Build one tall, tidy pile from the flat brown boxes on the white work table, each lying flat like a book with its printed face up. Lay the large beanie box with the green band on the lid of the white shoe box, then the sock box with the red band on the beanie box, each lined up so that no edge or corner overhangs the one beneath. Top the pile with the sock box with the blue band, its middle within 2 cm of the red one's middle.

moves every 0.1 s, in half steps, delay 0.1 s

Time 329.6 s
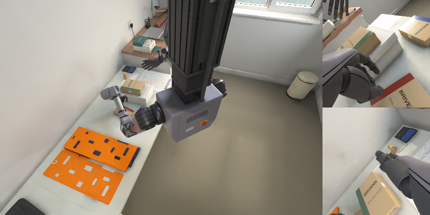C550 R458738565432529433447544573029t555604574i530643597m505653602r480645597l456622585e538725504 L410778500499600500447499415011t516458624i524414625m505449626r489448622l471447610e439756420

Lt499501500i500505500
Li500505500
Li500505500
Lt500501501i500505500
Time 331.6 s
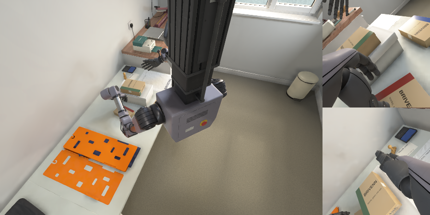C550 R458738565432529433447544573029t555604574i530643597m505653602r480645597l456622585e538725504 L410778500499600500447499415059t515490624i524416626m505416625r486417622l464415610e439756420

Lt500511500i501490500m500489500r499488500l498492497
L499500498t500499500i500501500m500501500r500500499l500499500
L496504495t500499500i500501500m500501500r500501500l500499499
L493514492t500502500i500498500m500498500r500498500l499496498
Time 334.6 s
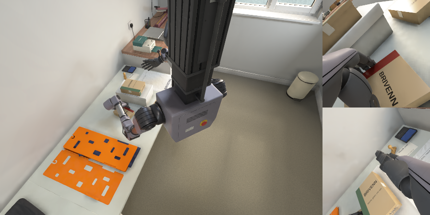C550 R458738565432529433447544573029t555604574i530643597m505653602r480645597l456622585e538725504 L409805498499600500447499415096t515510623i526395624m505397625r484397622l461402605e442759416

Lt501474504i499514504m500512500r500504501l501503502
Lt501475504i499514504r500505501l501504502
Li499515504
L500500497
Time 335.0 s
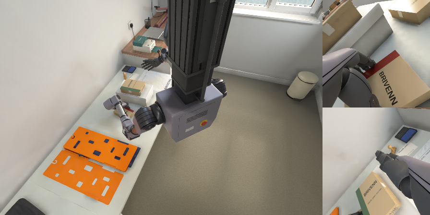C550 R458738565432529433447544573029t555604574i530643597m505653602r480645597l456622585e538725504 L409805499499600499447499415096t514510623i526395624m505397625r484397622l462405607e442759416

L500492497
L499474498502500499500
L498442501
L497418503t502474504i499511503m500509501
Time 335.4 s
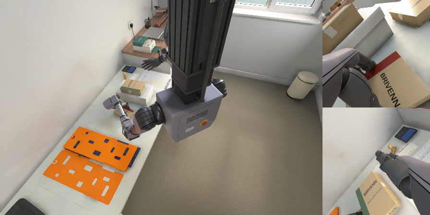C550 R458738565432529433447544573029t555604574i530643597m505653602r480645597l456622585e538726504 L409801498500600500447500415092t514507624i525399626m505400625r484399622l462405607e442759416

L498408501t501484500i500509500m500506500l501502501
L504404507500498500500t500492499m500504500l501503501
L507410518t499521497i501488497m500501500r500498499l500501500
L506450516499498498500t499521498i501488498m500502500r500502499l500502501
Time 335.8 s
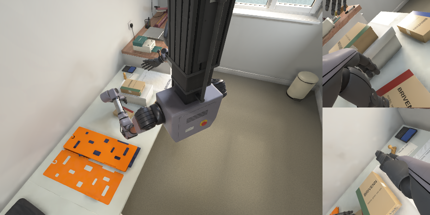C550 R458738565432529433447544573029t555604574i530643597m505653602r480645597l456622585e538725504 L409781499499600500448500415055t516481627i524413627m505410625r485401623l463408608e439757417

Lt499513498i500496498m500505500r500503499l501504502
L500500500t500502499i500502500r500504500l502508502
L500500500t500499499i500504500m500505500r500505500l502508501
Lt500498500i500504500m500505500r500505500
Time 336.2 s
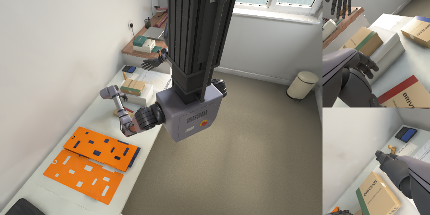C550 R458738565432529433447544573029t555604574i530643597m505653602r480645597l456622585e538725504 L409776501500600500449500414074t515499625i525404626m505415625r485404622l464414610e438755420

Lt500497500i500503500m500505500r500505500l501503500
L500500500t500496500i500503500m500505500r500505500l501504500
Li500503500m500505500r500505500l501504500
Lt500496500m500505500r500505500l501503500
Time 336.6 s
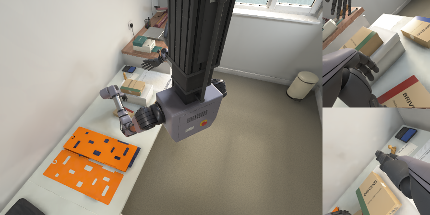C550 R458738565432529433447544573029t555604574i530643597m505653602r480645597l456622585e538725504 L409776501500600500449500414065t515495625i525409626m505421625r485411622l465420610e438755420

Lt500496500i500503500m500505500r500505500l501504500
Lt500496500i500503500m500505500r500505500
Lt500496500i500503500m500505500r500505500l501504500
Lt500496500i500503500m500505500r500505500l501504500
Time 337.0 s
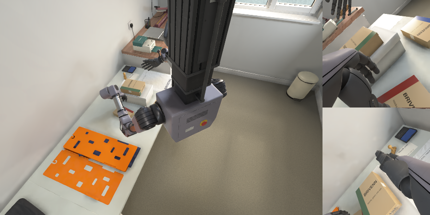C550 R458738565432529433447544573029t555604574i530643597m505653602r480645597l456622585e538725504 L409776501500600500449500414056t515491625i524413626m505427625r486417622l466425610e438755420

Lt500496500i500503500m500505500r500505500l501504500
Lt500495500i500504500m500505500r500505500l501504500
Lt500495500i500504500m500505500r500505500l501504500
Lt500495500i500504500m500505500r500505500l501505500
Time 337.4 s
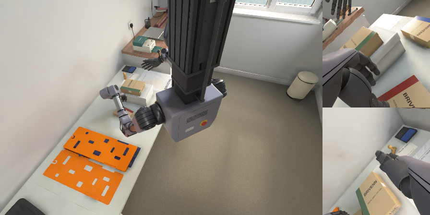C550 R458738565432529433447544573029t555604574i530643597m505653602r480645597l456622585e538725504 L409776501500600500449500414045t515486625i524417626m505434625r487423622l467430610e438755420

Lt500495500i500504500m500505500r500505500l501505500
Lt500495500i500505500m500505500r500505500l501506500
Lt500495500i499505500m500506500r500505500l501506500
Lt500502500i500502500m500486500r499494500l497488500
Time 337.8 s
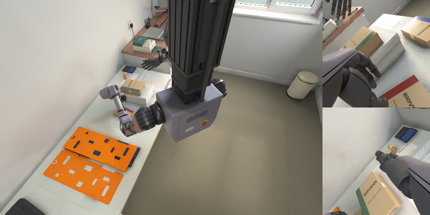C550 R458738565432529433447544573029t555604574i530643597m505653602r480645597l456622585e538725504 L409776501500600500449500414034t515480625i523422626m505440626r487430622l468436610e438755420

Lt500507500i500497500m500481500r499489500l497483500
Lt500511500i501493500m500478500r499487500l497484500
Lt500511500i501490500m500484500r499489500l497487499
Lt500511500i501489500m500487500r499489500l498489499
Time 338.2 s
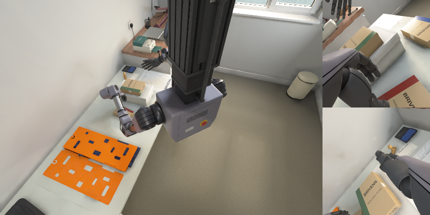C550 R458738565432529433447544573029t555604574i530643597m505653602r480645597l456622585e538725504 L409776501500600500449500414053t515487625i524419626m505420626r486419622l465420610e438755420

Lt500511500i501489500m500489500r499489500l498489498
Lt500511500i501490500m500489500r499489500l498491497
Lt500512499i501490499m500489499r499490500l498492496
Lt500511499i501490499m500489499r499490500l498492496
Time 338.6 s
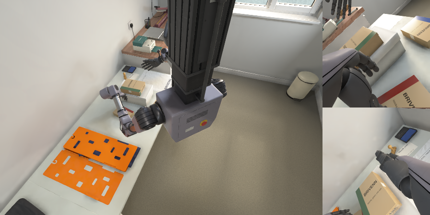C550 R458738565432529433447544573029t555604574i530643597m505653602r480645597l456622585e538725504 L409776501500600500449500414082t515501625i525405626m505405626r485404622l462406607e438755420

Lt500511498i501490498m500489499r499490499l498491495
Lt500510496i501490496m500489497r499489497l497488493
Lt500510495i501491495m500491496r499490496l498491495
Lt500507497m500494497
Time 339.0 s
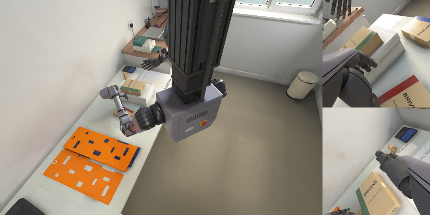C550 R458738565432529433447544573029t555604574i530643597m505653602r480645597l456622585e538725504 L409776501500600500449500414096t515515622i526392623m505391623r484391620l460397603e438755420

Lt500503498
Li500499500l499496497
Ll499497498
hold
hold
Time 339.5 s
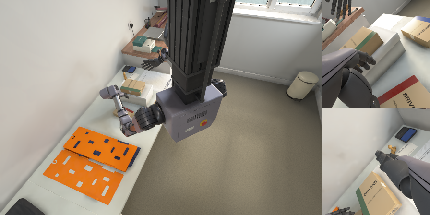C550 R458738565432529433447544573029t555604574i530643597m505653602r480645597l456622585e538725504 L409776501500600500449500414096t515519619i527387620m505386621r483386618l459392599e438755420

L496504493
L493510485
L490526479
L490542482500502500500
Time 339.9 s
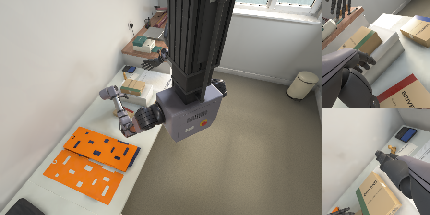C550 R458738565432529433447544573029t555604574i530643597m505653602r480645597l456622585e538725504 L409778499500600500448500414096t515519619i527387620m505386621r483386618l459391598e437756419

L495562488
L499572496
L500580500
L500578500
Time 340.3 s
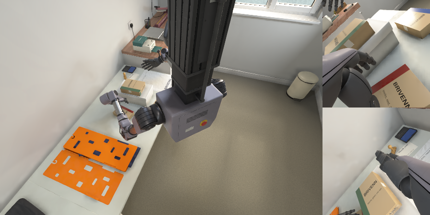C550 R458738565432529433447544573029t555604574i530643597m505653602r480645597l456622585e538725504 L407790497500600499448500415096t515519619i527387620m505386621r483386618l459391598e438758415

L500566500
L500554500
L500534500
L500516500
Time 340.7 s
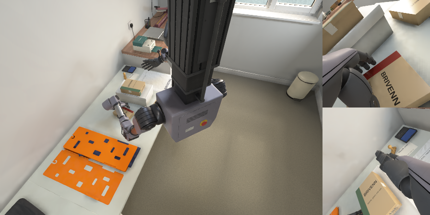C550 R458738565432529433447544573029t555604574i530643597m505653602r480645597l456622585e538725504 L407805497500600499448500415096t515519619i527387620m505386621r483386618l459391598e441759415

L500506500
hold
hold
Lt500499501i500503502m500502501r500503501l502507505
Lt500496503i499506504m500505503r501506503l502510506
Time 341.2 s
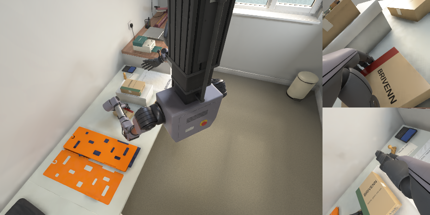C550 R458738565432529433447544573029t555604574i530643597m505653602r480645597l456622585e538725504 L407807497500600500448500415096t515519619i527387620m505386621r483386618l459391598e441759415

Lt500495503i499507504m500505503
Lt500494503i500503501m500505503r500505503l500501500
Lt500498500m500506501r500505501l499497498
Lm500506501r500505501
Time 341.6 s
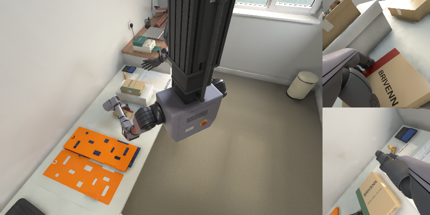C550 R458738565432529433447544573029t555604574i530643597m505653602r480645597l456622585e538725504 L407807497500600500448500415096t515518621i526391623m505392625r484392621l461399604e441759415

Lm500505500r500505500l500498499
Lm500505500r500505500
Lt500501500m500505500r500505500
Lt500496501i500504501m500501500r500501500
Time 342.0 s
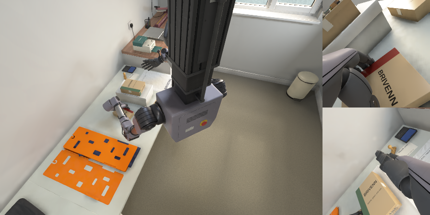C550 R458738565432529433447544573029t555604574i530643597m505653602r480645597l456622585e538725504 L407807497500600500448500415096t515516621i526391623m505398625r484398621l460396602e441759415

Lt500485504i499508503m500502501r500502501
Lt500476505i499512504m500505501r500503501
Lt500477504i499511503m500507501r500504501l500501500
Lt500478504i499513503m500508500
